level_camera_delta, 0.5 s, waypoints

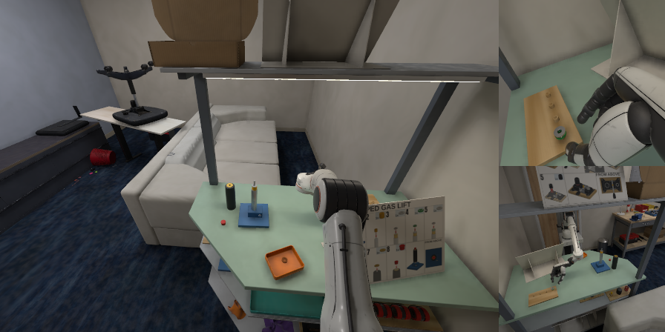R 485 700 720, 47 70 53, 75 0 -67, 20, tips 21 38 176, 22 96 178, 9 61 105, -14 57 93, -30 56 84. Base. Camera 762, 0 56 83, 100 0 0

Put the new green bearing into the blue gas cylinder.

R538527530500500500501t500500500i500500500m500500500r500500500l500500500 B500500500
